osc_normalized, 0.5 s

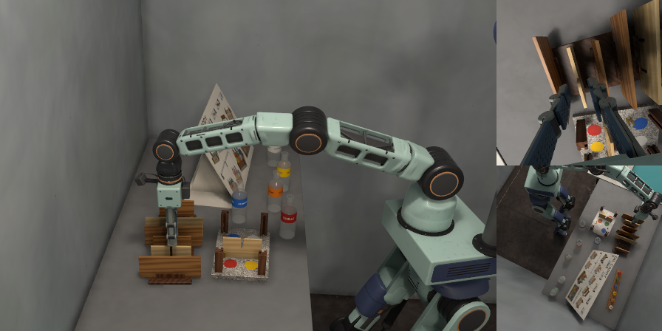R 690 -167 121, -1 0 -100, -18 -98 0, 30. Base. Camera 805 1112 1110, -21 -83 -51, -97 22 4

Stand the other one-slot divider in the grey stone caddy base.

[0.021, 0.001, -0.126, 0.000, 0.000, 0.000, 0.57, 0.000, 0.000, 0.000]
